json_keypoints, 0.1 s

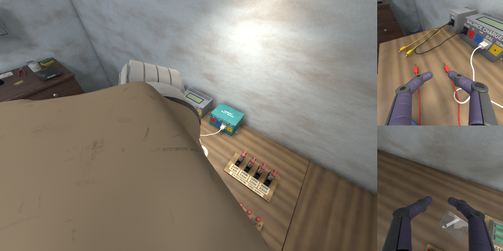R 424 -379 1018, 52 -37 -77, -58 -82 0, 31, tips 0 -24 146, 0 24 146. L 94 560 907, -11 80 -58, 99 14 1, 31, tips 0 24 146, 0 -23 146. Base. Head 75 50. Camera 33 73 1524, 17 62 -77, 97 -26 0
{"right": {"points": [361.6, -334.5, 1110.0, 439.2, -357.9, 1017.8, 409.7, -399.7, 1017.9], "thumb": [0.0, -24.0, 146.1], "index": [0.0, 23.8, 146.4]}, "left": {"points": [107.9, 463.5, 977.4, 119.6, 563.7, 907.6, 69.3, 556.3, 907.0], "thumb": [0.0, 24.2, 145.7], "index": [0.0, -23.3, 146.1]}, "base": [0.0, 0.0, 0.000], "head": [1.309, 0.873]}

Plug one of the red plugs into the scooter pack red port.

{"right": {"points": [361.6, -334.4, 1109.6, 439.3, -357.8, 1017.6, 409.6, -399.8, 1017.6], "thumb": [0.0, -23.4, 145.6], "index": [0.0, 24.1, 146.5]}, "left": {"points": [73.3, 488.1, 957.4, 66.3, 588.1, 886.8, 18.4, 571.8, 886.5], "thumb": [0.0, 24.3, 145.7], "index": [0.0, -23.4, 146.1]}}
